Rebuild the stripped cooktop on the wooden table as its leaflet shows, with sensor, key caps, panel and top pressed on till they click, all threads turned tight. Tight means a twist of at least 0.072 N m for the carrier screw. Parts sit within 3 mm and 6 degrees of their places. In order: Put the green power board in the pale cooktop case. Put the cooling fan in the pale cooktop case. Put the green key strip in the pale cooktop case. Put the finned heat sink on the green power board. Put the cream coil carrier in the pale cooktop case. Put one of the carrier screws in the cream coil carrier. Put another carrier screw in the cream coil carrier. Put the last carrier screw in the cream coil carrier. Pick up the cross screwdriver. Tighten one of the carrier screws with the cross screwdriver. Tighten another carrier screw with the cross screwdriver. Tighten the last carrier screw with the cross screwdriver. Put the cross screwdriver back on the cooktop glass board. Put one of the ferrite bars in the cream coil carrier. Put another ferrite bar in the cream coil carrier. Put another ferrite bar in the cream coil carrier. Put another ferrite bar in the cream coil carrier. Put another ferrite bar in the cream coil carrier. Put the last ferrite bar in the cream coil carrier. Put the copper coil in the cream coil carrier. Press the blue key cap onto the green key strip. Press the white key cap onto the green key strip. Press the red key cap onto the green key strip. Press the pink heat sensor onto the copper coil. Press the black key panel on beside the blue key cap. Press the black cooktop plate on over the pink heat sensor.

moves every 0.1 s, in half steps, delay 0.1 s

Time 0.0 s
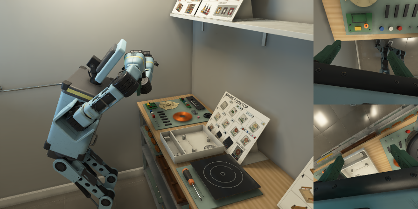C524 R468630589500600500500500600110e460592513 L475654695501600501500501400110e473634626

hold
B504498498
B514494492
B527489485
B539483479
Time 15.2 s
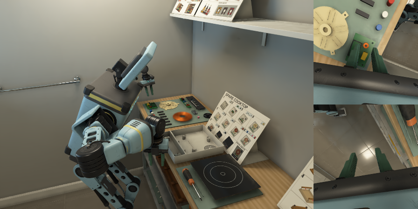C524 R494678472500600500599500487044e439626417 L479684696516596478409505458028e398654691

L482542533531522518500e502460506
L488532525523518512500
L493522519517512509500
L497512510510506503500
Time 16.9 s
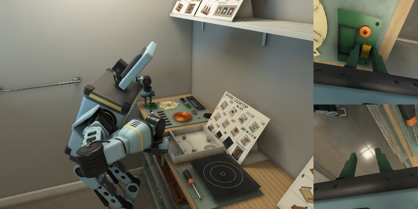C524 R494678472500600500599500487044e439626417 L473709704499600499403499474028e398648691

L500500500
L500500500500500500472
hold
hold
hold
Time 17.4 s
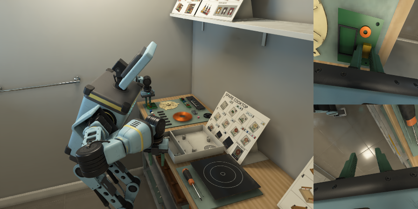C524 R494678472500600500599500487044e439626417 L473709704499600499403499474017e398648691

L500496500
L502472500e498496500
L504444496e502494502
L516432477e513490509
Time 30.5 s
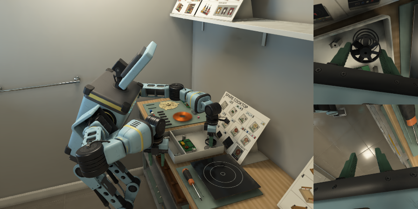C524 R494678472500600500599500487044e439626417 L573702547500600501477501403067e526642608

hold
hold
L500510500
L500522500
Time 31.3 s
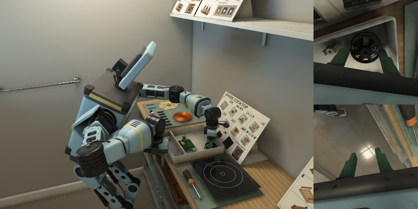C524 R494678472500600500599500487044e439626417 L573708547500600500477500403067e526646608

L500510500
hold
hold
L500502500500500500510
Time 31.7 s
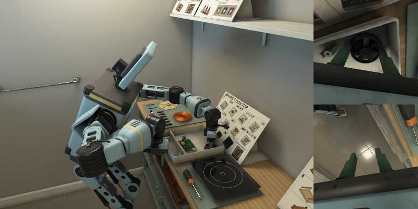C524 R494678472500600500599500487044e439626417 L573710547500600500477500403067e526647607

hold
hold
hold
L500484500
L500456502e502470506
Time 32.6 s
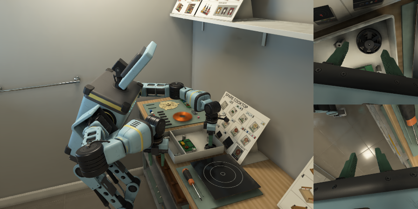C524 R494678472500600500599500487044e439626417 L573698550500600500475500403077e527640613

L487492605500520502500e496490609
L486498609500520502500e488490609
L488500607500520500500
L488500609500520500500
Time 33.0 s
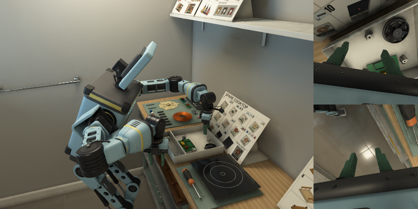C524 R494678472500600500599500487044e439626417 L570694572500600500461500408077e526637636

L486500611500520502500
L486500609502520502500
L486500609502520500500e462496581
L488500607500520500500e456494579
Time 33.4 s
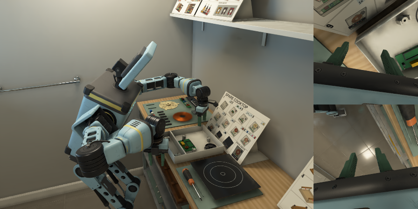C524 R494678472500600500599500487044e439626417 L567694597500600500447500415077e519638658

L488500609500520500500e451500576
L486500609500520502500e449504570
L488498609500520502500e445502566
L486502609502520500500e444500560
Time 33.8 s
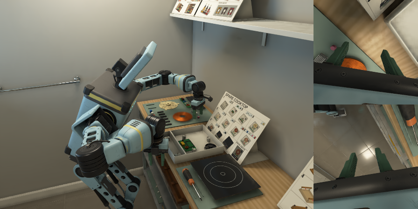C524 R494678472500600500599500487044e439626417 L564694621500600499435500424077e508638675

L486500609502520500500
L488498609500520500500
L488500609500520500500
L486500609502520500500
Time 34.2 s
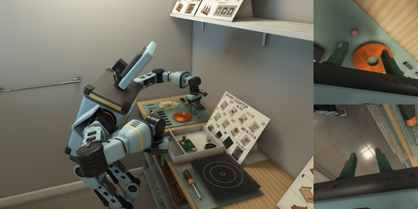C524 R494678472500600500599500487044e439626417 L561694645500600499423500436077e496639687

L486498609502520500500
L488500609502520500500
L488500609500520500500
L488500609500520500500
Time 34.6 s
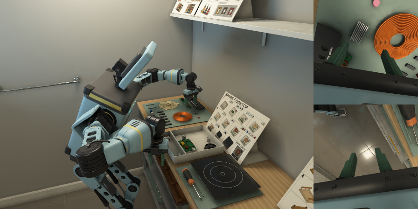C524 R494678472500600500599500487044e439626417 L558694669500600500414500448077e485640695

L486500607502520500500
L486500609502520500500
L488500607500520500500
L488500607500520500500
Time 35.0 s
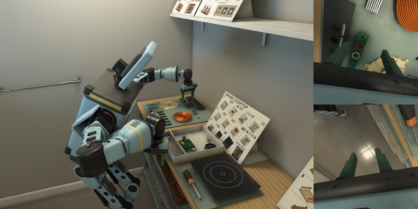C524 R494678472500600500599500487044e439626417 L555694693500600499408500462077e478640699

L490512585502516500500
L494528551502510500500
L498530522
L501514508502502500500
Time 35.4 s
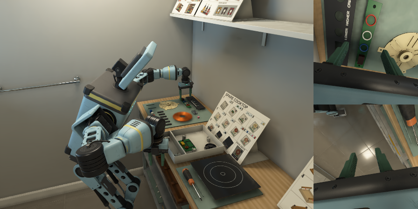C524 R494678472500600500599500487044e439626417 L552696712500600499404499473077e477641699

hold
hold
hold
hold
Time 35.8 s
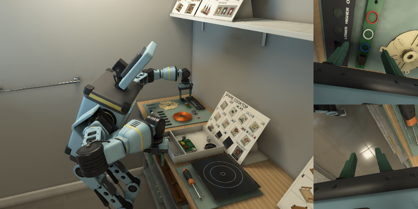C524 R494678472500600500599500487044e439626417 L552698713500600500403500474077e477642699

hold
L502502498e498494500
Le500492500
hold
hold
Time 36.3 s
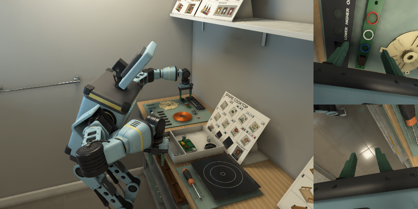C524 R494678472500600500599500487044e439626417 L553698712500600500403500474077e477641699

hold
L496516506498500500465
L495532512
L495538508
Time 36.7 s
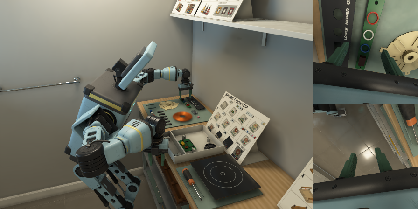C524 R494678472500600500599500487044e439626417 L552700713500600499403500474074e477641699

L498536502
L500532500
L500530500
L500518500
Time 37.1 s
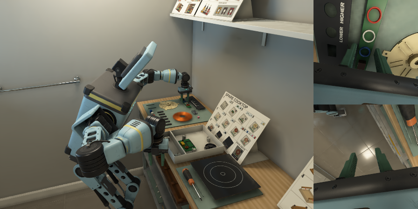C524 R494678472500600500599500487044e439626417 L552708714500600499403500474042e477643699

L500506500
hold
hold
L500500500500500500480
hold
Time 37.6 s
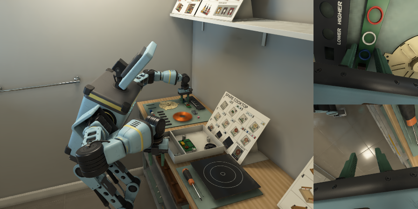C524 R494678472500600500599500487044e439626417 L552710714500600499403500474042e477643699

hold
hold
L500484500
L500456498
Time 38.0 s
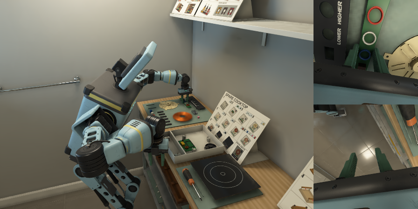C524 R494678472500600500599500487044e439626417 L552710714500600499403500474033e477643699

L497436484
L491430463
L485444435
L480472411
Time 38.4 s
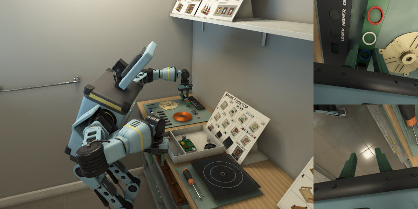C524 R494678472500600500599500487044e439626417 L551698710500600499403500474033e474641700

L477492397
L476500393
L474502392500498502500
L474500392
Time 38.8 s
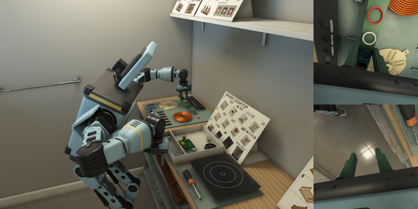C524 R494678472500600500599500487044e439626417 L546694689500600500403500474033e470641701

L476502391498500500500
L476502391
L476502391e529494490
L474502390e537490487
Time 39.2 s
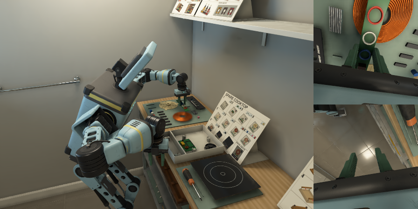C524 R494678472500600500599500487044e439626417 L541694665500600500404500473033e472641701

L476500391
L474500392
L474500394
L476502393498498500500
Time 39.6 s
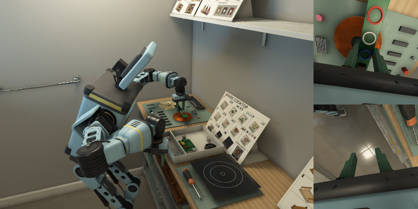C524 R494678472500600500599500487044e439626417 L535694641500600500404500473033e482640697

L478500393e569492453
L476500391e572490447
L474500394e574492437
L474500396
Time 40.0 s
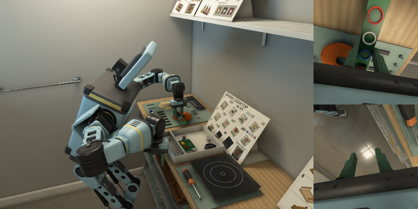C524 R494678472500600500599500487044e439626417 L530694617500600500404500472033e497638687

L476498391500500500500
L476502393
L476500391e564494407
L474500394e555492404
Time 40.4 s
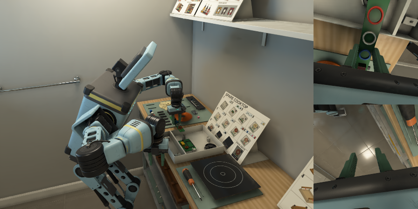C524 R494678472500600500599500487044e439626417 L525695594500600501404500472033e513638669

L474500394498498500500e547494400
L476500393
L476500395
L477500397
